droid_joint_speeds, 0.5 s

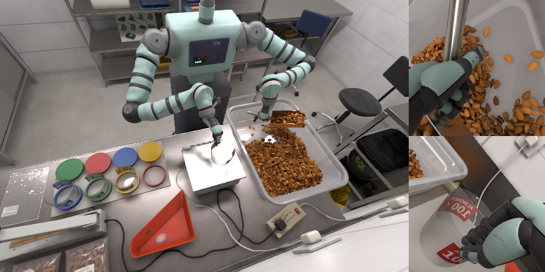R joints 51 39 -48 126 59 -112 101, 460 -73 186, 21 4 -98, 96 16 21, 2, tips 14 29 105, 19 42 105, 5 46 106. L joints 48 64 -51 132 91 -115 50, 371 246 127, -2 60 -80, -59 64 49, 0, tips 58 -77 68, 19 -38 49, 5 -36 47. Torso joints 314. Base. Camera 836 -293 838, -52 23 -82, 30 95 7

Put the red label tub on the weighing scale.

[0.00, 0.00, 0.00, 0.00, 0.00, 0.00, 0.00, 0.65, -0.003, -0.024, 0.000, -0.003, 0.032, 0.002, -0.002, 0.024, 0.000, 0.00, 0.00, 0.00, 0.00, 0.00, 0.00, 0.00, 1.00, 0.000, 0.000, 0.000, 0.000, 0.000, 0.000, 0.000, 0.000, 0.000, 0.000, 0.000, 0.000, 0.000]
